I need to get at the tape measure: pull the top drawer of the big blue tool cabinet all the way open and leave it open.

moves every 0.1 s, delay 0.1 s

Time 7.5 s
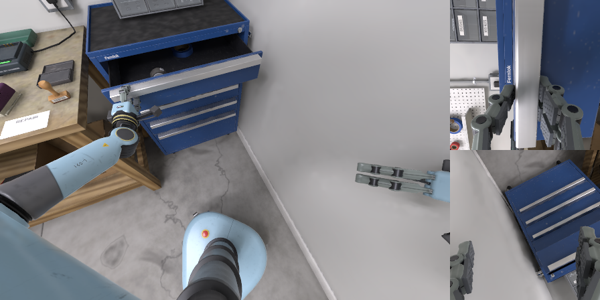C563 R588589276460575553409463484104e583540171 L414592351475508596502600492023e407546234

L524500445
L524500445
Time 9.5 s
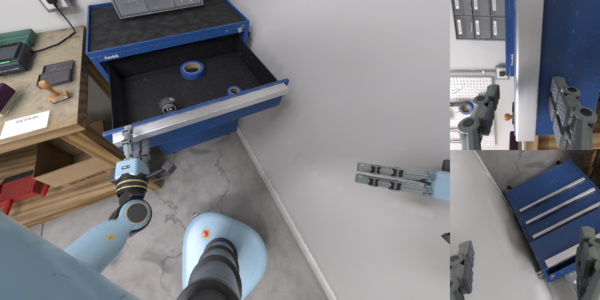C563 R588589276460575553409463484104e583540171 L431592306475506597502600494058e422537195

L483498459
L480498454
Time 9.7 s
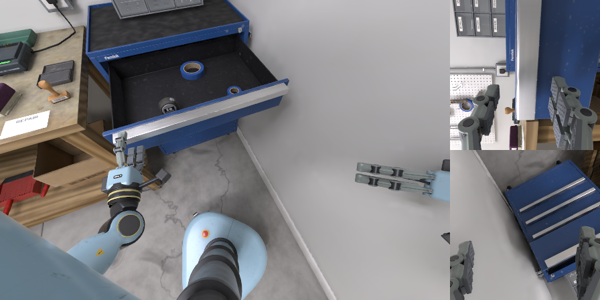C563 R587589276460575553409463484104e583540171 L428592299475507597502600494058e420535192

L481498456
L484498464
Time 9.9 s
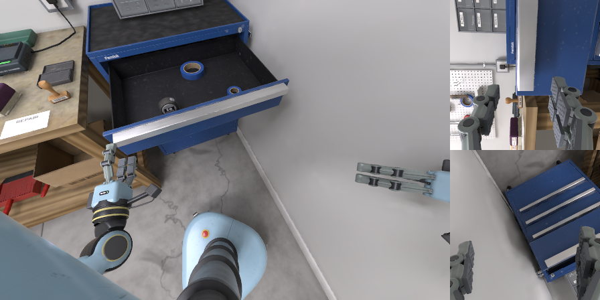C563 R588589276460575553409463484104e583540171 L424592290475506597502600494058e418530186

L489498473
L494499486
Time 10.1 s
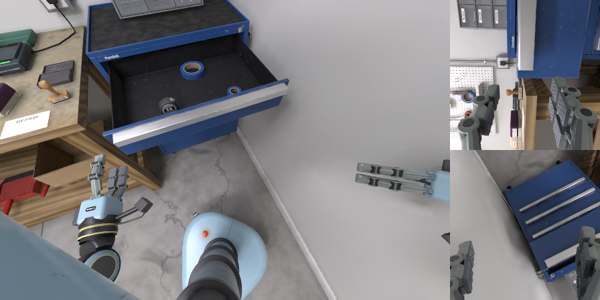C562 R588589276460575553409463484104e583540171 L421591283475506597502600494058e416526182

hold
L499500500
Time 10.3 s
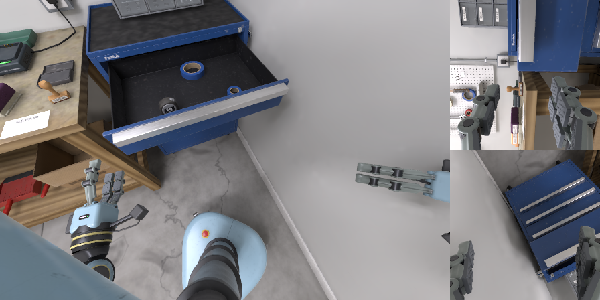C562 R588589276460575553409463484104e583540171 L420591280475506597502600494058e415524181

hold
hold
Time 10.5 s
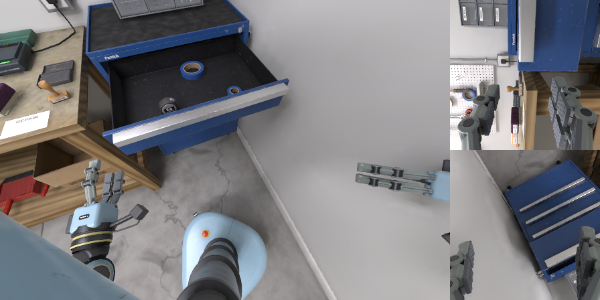C563 R588589276460575553409463484104e583540171 L420591280475506597502600494058e415524181

hold
hold
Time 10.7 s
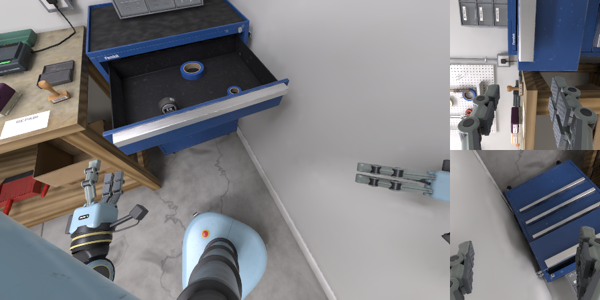C563 R588589276460575553409463484104e583540171 L420591280475506597502600494058e415524181

hold
hold
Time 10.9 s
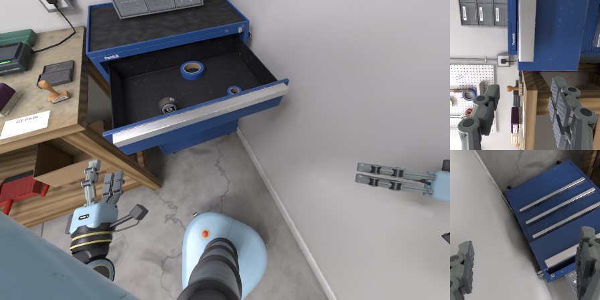C563 R588589276460575553409463484104e583540171 L420591280475506597502600494058e415524181

hold
hold
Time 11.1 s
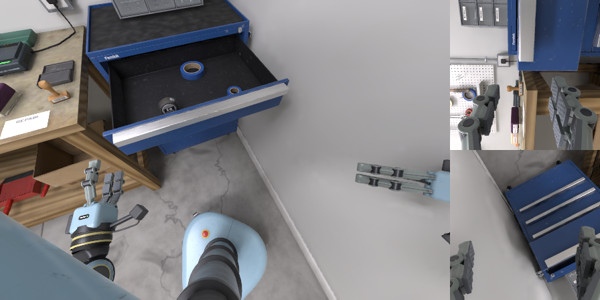C563 R588589276460575553409463484104e583540171 L420591280475506597502600494058e415524181

done
